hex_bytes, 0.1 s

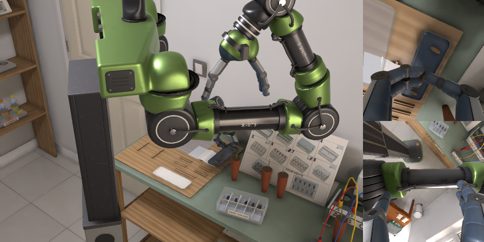R 129 483 895, 0 100 0, 98 0 21, 126, tips 0 -75 146, 12 74 147, -12 74 147. L 214 1225 1689, -1 100 0, 93 1 -37, 1, tips 0 10 129, 12 -8 130, -12 -9 130. Base. Camera 2128, 0 54 84, 100 0 0

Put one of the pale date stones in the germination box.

7FF7FB7FF8008008000008008008008008008008008008006E575B7B283C80880FFFF800800800800800800800800800800800800
